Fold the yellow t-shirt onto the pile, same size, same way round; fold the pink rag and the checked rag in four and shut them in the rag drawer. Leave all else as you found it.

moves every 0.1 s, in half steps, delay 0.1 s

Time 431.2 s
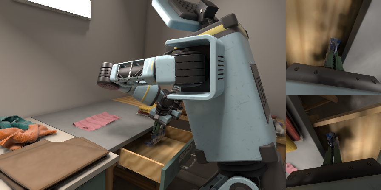C512 R535603505468595500580527447005e590536571 L523604487484596524419473553003e468526439

R495492503 L497492503
hold
hold
hold
R505502497 L502502499
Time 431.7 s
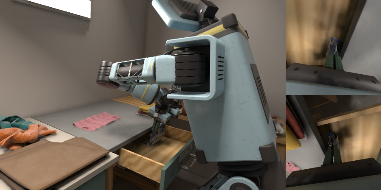C512 R535602506468595500580527447005e589534572 L523602487485596524419474553003e468525438

R510506494 L507506496502502499500
R512508493 L510508492502502501500
R515510492499498502500e502506499 L513510491501500502500
R515512490501498502500 L515514490501500502500
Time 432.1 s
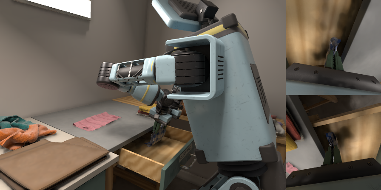C512 R536603504468595500580527447005e590536571 L524604486485596525420473553003e468526438

R515514490501500502500 L516516488501500502500
R516516488501500502500 L516516486501500502500
R518520488501500502500 L518518488503500503500e513512512
R518520486501500502500 L518520488
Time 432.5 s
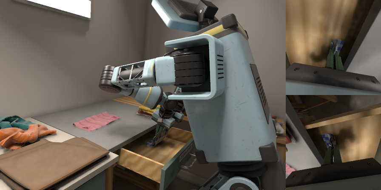C512 R540606502466594501580529448005e590539571 L528607484483595526420471553003e470529440

R518522488503500503500 L518522488501500502500
R518524488503500503500 L518524486501500502500
R518524488501500502500 L518522488501500502500
R518522488 L518522488501500502500
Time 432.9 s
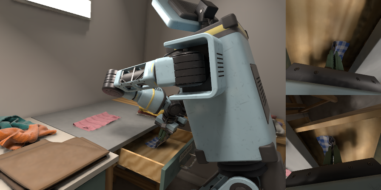C512 R544611499464593502579532448005e591544569 L532612481481594528421469553003e473533442

R518522488 L516522488
R518522488 L516522488
R516520488 L516522488498500499500
R516518488499500498500 L516520488499500498500
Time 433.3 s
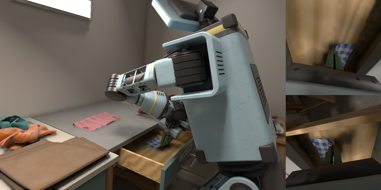C512 R548616497464593502579532448005e593548567 L535617478480594528421468552003e476538443

R515518490 L515518490499500498500
R515516492497500495500e499506498 L513516489497500495500
R513514491495500495500e496502499 L513514491495500495500
R510510492495500495500e498500499 L510510492495500495500
